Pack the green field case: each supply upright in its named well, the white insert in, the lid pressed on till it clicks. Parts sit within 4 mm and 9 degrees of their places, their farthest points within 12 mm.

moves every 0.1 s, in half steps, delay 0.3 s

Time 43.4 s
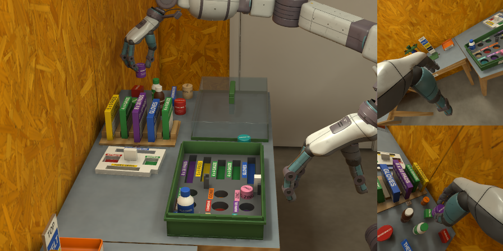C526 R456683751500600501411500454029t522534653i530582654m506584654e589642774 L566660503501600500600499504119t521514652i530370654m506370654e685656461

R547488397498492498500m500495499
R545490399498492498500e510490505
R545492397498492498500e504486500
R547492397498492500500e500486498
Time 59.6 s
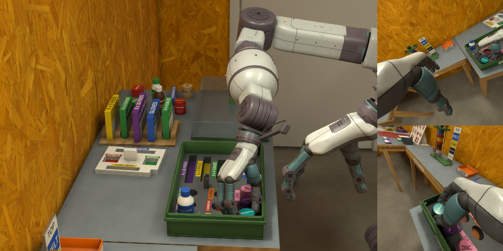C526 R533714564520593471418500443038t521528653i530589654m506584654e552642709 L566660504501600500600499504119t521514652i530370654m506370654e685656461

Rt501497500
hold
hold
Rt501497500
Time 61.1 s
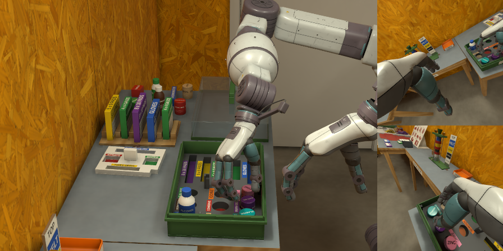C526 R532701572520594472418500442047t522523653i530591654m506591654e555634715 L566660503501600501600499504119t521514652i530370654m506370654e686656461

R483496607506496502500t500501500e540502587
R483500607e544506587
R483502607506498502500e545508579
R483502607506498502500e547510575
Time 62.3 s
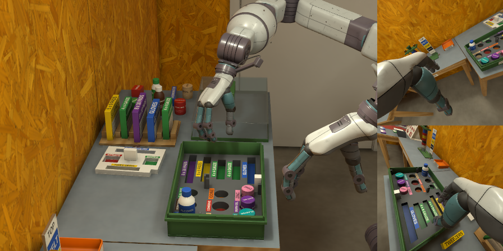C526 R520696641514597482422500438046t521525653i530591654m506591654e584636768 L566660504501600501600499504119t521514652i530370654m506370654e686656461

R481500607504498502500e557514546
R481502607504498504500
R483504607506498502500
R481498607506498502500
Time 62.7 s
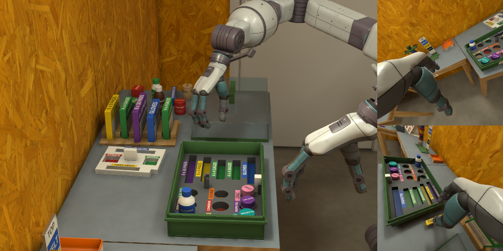C526 R516696661512598485423500436046t521525653i530591654m506591654e596640780 L565660503501600501600499504119t521514652i530370654m506370654e686656461

R483502605506498502500e548510529
R483502605504498504500
R483500607504498504500
R483504607506496502500
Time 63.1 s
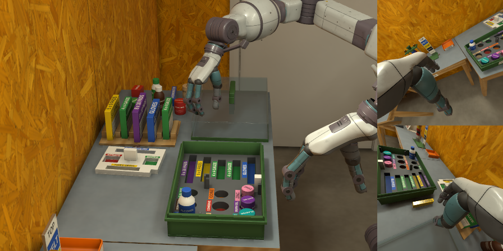C526 R512697687510599488424500435046t521525653i530591654m506591654e608644788 L565660504501600501600499504119t521514652i530370654m506370654e685656461

R481502607506496502500e531508514
R483502607506498502500e529506512
R483500607506498504500e529506510
R483502605e523506510
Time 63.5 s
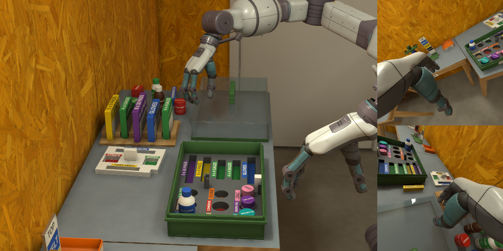C526 R508697710507599491426500433046t521525653i530591654m506591654e617648794 L566660504501600500600499504119t521514652i530370654m506370654e686656461

R481500605504498502500
R483502607506498504500
R483502607506498504500
R483504607506498502500
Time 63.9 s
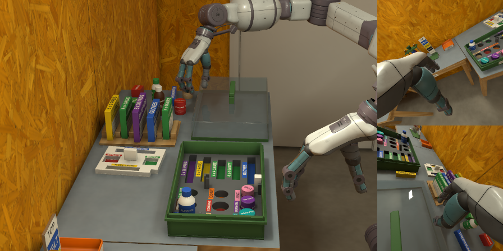C526 R504697731505600494427500432046t521525653i530591654m506591654e623649797 L566660504501600500600499504119t521514652i530370654m506370654e685656461

R483506605506498502500e498498502
R483512597506498504500e500496500
R486514583
R490520563504498502500
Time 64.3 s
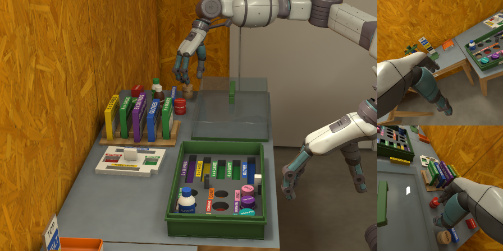C526 R500698757503600497428500431046t521525653i530591654m506591654e625651798 L566660504501600500600499504119t521514652i530370654m506370654e685656461

R491522545
R494524524
R499520510
R500512502
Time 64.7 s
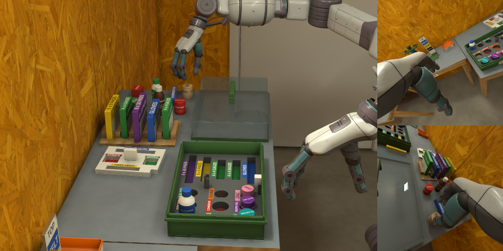C526 R497701773500600499429500429046t521525653i530591654m506591654e625651797 L566660504501600500600499504119t521514652i530370654m506370654e685656461

R500506500
hold
hold
hold
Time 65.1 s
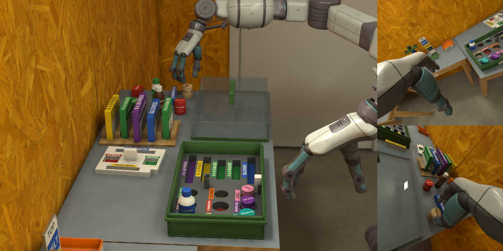C526 R496705776500600500429500429046t521525653i530591654m506591654e624652797 L566660504501600500600499504119t521514652i530370654m506370654e685656461

R500512500
R498526500502500502500
R498534500
R500536500t500502500i500499500m500499500
R502530500t500505500i500496500m500495500
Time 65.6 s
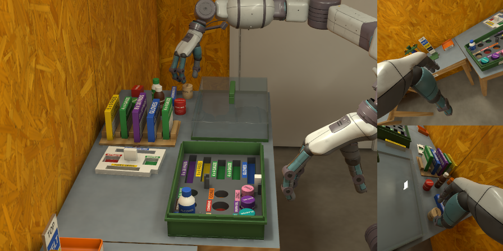C526 R496706775500600500429500429046t521525653i530591654m506591654e624653797 L566660504501600500600499504119t521514652i530370654m506370654e685656461

R500520498
Rt500505500i500496500m500495500
R500502500t500504500i500496500m500495500
Rt500504500i500496500
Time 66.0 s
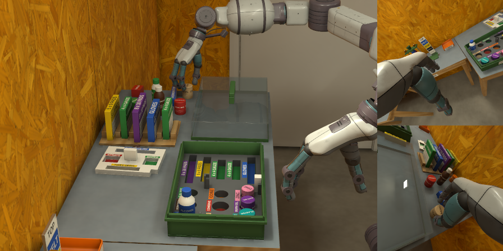C526 R496713776500600501429500429043t521526653i530590654m506590654e625655797 L565660504501600500600499504119t521514652i530370654m506370654e685656461

Rt500499500i500496500m500501500
Ri500496500m500501500
Ri500499500
Rt500506499m500498500
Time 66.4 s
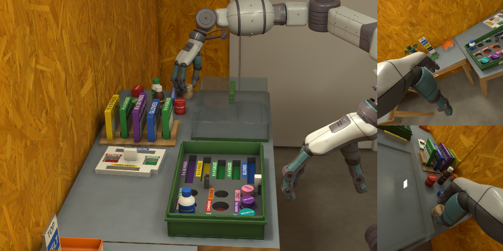C526 R496714775499600501429500429033t522531653i530585654m506585655e625655797 L566660504501600500600499504119t521514652i530370654m506370654e685656461

Rt501510498i500498499m500497499
R500496500t500507499
R500490500i500496499m500497499
R500482500t500506499i500495499e498488500
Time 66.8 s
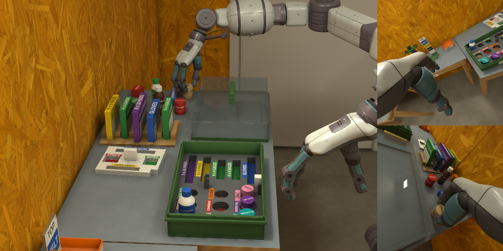C526 R496714775499600501429500429034t521530653i530583655m506586655e625655797 L566660504501600500600499504119t521514652i530370654m506370654e685656461

R500474500t500507499m500496499
R500476498t500508498
R500484500
Rt501509498
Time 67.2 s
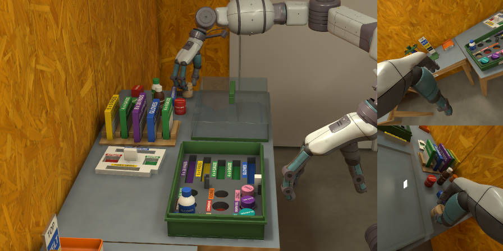C526 R496712776499600501429500429031t521532653i530583654m506585654e625654797 L565660504501600500600499504119t521514652i530370654m506370654e685656461

Ri499495499
hold
hold
R500490498t501510498m500496499
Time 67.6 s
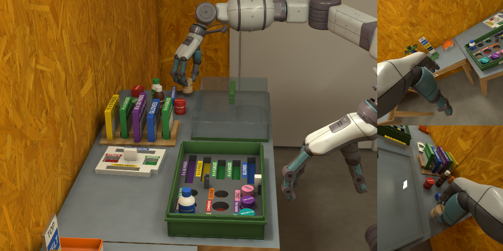C526 R496708776499600501429500430031t521532653i530582654m506585654e625653797 L566660504501600500600499504119t521514652i530370654m506370654e686656461

R500476496i500494499
R501458490500502500500
R501444478500504500500
R503434452500506500500
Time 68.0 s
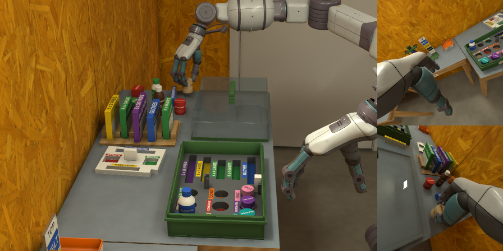C526 R496708775499600501429500429031t521532653i529582654m505585654e625653797 L566660504501600500600499504119t521514652i530370654m506370654e686656461

R507434426500510500500i500494498
R508444408500512500500t501511498i500493498m501495499e506480500 Le500500502
R509460398500514500500e500478498
R509474394498514500500
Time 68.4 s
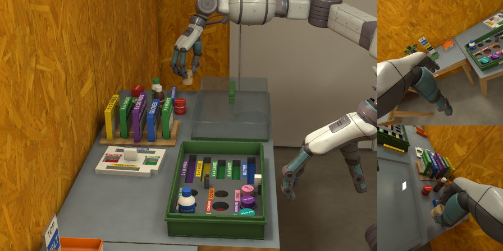C526 R497697770499600501427500431030t521532653i530582654m505584654e625651798 L566660504501600500600499504119t521514652i530370654m506370654e686656461

R509484392498514500500
R509490392498516500500
R509492390498516500500e477484488
R509492390500514500500e477480488
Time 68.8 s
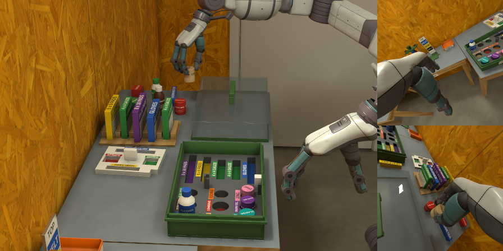C526 R499687749499600501421500439030t521532653i530582654m506584655e626647797 L566660503501600500600499504119t521514652i530370654m506370654e685656461

R509492390500514500500e467482484
R509494390498516500500e465478482
R509498392498516500500
R511496393500514500500
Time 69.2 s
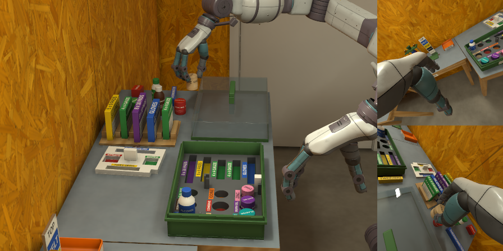C526 R501686726500600501414500449030t521532653i530582654m506584655e621644795 L566660504501600500600499504119t521514652i530370654m506370654e685656461

R511498391500514500500
R509498390498516500500e443470460
R509500390498516500500e439466454
R509500390500514500500e435466448
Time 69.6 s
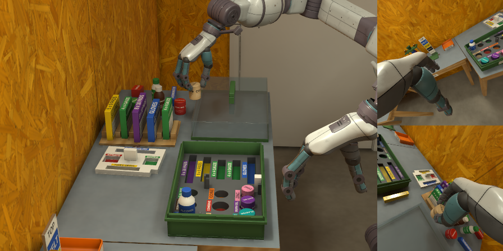C526 R503685702500600501409500459030t521532653i530582654m506584655e612640790 L566660504501600500600499504119t521514652i530370654m506370654e686656461

R509502392500514500500e432472441
R509502392500516500500e430468433
R509502390500516500500e431470429
R509502390500514500500e431472423
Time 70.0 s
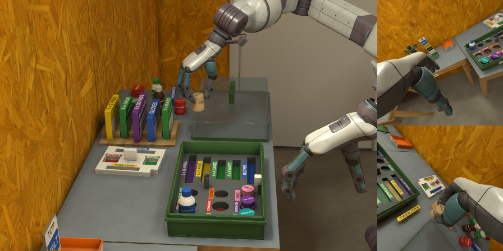C526 R506684679500600500405500470030t521532653i530582654m506584655e599633781 L566660504501600500600499504119t521514652i530370654m506370654e685656461

R511504391500514500500e432474415
R509504390500516502500e434472409
R509508390500516500500e436474403
R509508392500514500500e441480400
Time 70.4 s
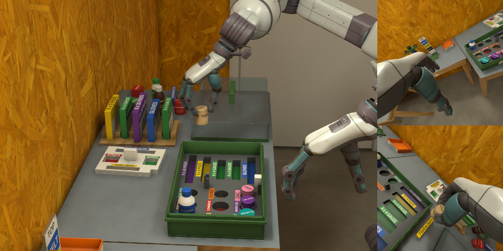C526 R508685655501600500402501481030t521532653i530582654m506584655e584627765 L566660504501600500600499504119t521514652i530370654m506370654e685656461

R509508392500514500500e445484396
R509508392500516502500e449484390
R509508390500516502500e454484385
R511512391500514500500e460490387
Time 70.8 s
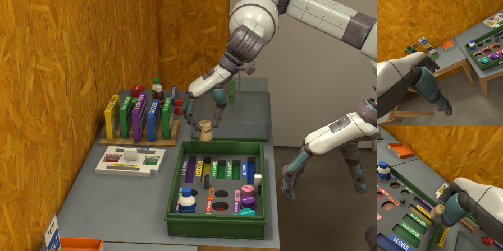C526 R510687631501600500400501493030t521532653i530582654m506584655e571622745 L566660504501600500600499504119t521514652i530370654m506370654e685656461

R511512393500514500500e466492383
R509514392500516500500e470500382
R507514392500516502500e476502380
R509518392500514502500e482504377
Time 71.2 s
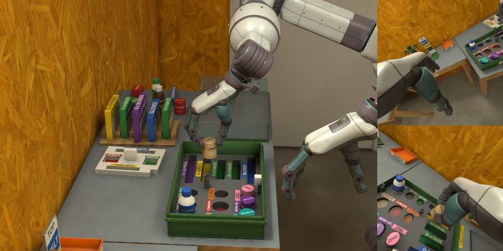C526 R512689608501600500400501504030t521532653i530582654m506584655e561618721 L566660504501600500600499504119t521514652i530370654m506370654e685656461

R509520394500514500500e488508381
R510526404500514500500e491518389
R508530416500512502500e494526405
R504534436498508502500e497524426
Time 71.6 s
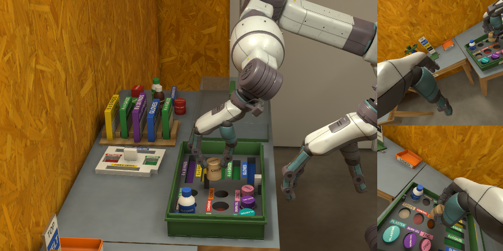C526 R514692585501600500401501516030t521532653i530582654m506584655e555619695 L565660504501600500600499504119t521514652i530370654m506370654e685656461

R503536454498506502500e500518448
R504532474
R503528488
R500520498500500500500
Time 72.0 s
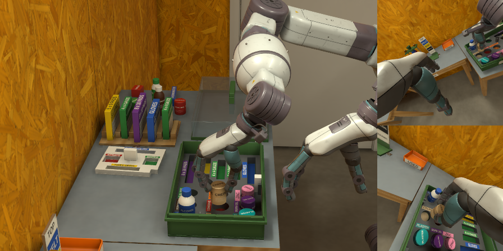C526 R516698566501600500403501525030t521532653i530582654m506584655e554623674 L566660503501600500600499504119t521514652i530370654m506370654e685656461

R500514500
R500506500
R500502500
hold
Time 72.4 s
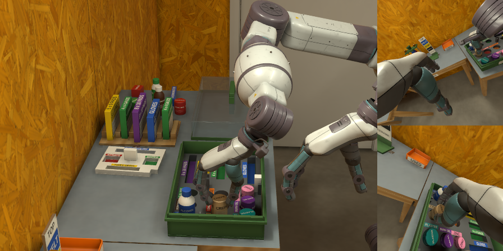C526 R517704563501600500403501526030t521532653i530582654m506584655e554627669 L566660504501600500600499504119t521514652i530370654m506370654e686656461

hold
R500506500
R500512498
R500514498
R500512500
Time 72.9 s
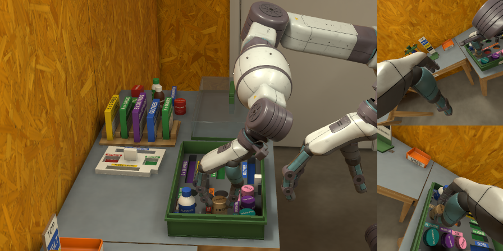C526 R517705563501600500403501526030t521532653i530582654m506584655e554627669 L566660504501600500600499504119t521514652i530370654m506370654e686656461

R500512500
R500514500
R500518500
R500518500t501508498i500496499m500496498
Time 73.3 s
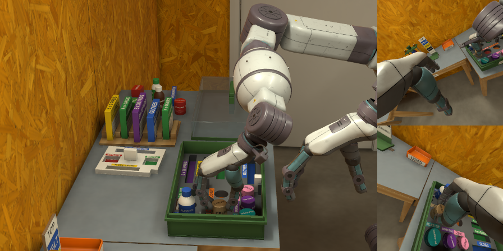C526 R517708563501600500403501526030t521532653i530582654m506584655e553629669 L565660503501600500600499504119t521514652i530370654m506370654e686656461

R500516500t500503500i500499500m500499500e500502498
R500514500t500499500i500501500m500501500
R502508500
Rt500499500i500501500m500501500
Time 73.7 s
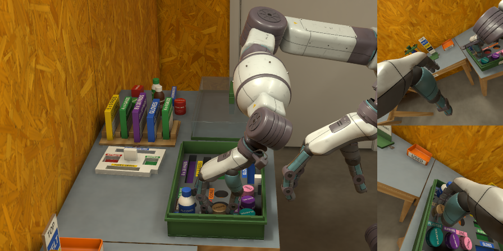C526 R517711563501600500403501526030t522532653i530582654m506584655e553631669 L566660504501600500600499504119t521514652i530370654m506370654e686656461

Ri500501500m500501500
Rt500497500i500503500m500503500
Rt500496500i500504500m500504500
Rt500497500m500503500
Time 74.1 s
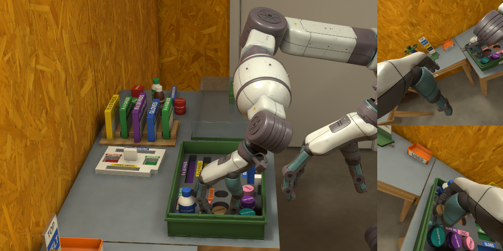C526 R517713563501600500403501526034t521530653i530583654m506586655e553631668 L566660504501600500600499504119t521514652i530370654m506370654e685656461

R500498500i500502500
R500488500i500501500
R500474500i500501500
R500454502500502500500
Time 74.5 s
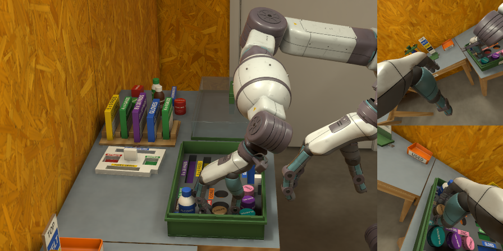C526 R517713563501600500403501526041t521527653i530587654m506589655e553631668 L566660504501600500600499504119t521514652i530370654m506370654e685656461

R497436508i500501500e507466511
R488420523e510452527
R479414545500502500500e509452545
R471426568500504500500e506464565
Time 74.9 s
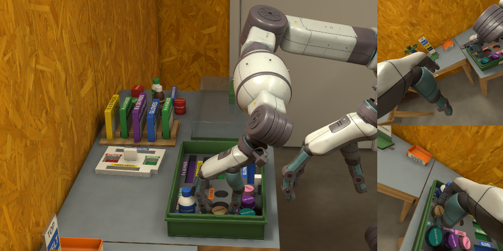C526 R517708563501600500404501527042t521527653i530588654m506589655e553629669 L565660504501600500600499504119t521514652i530370654m506370654e685656461

R464444586500506500500e505472577
R459466595500506498500e504484584
R457476597500506498500e506488585
R455484599500506500500e508494587
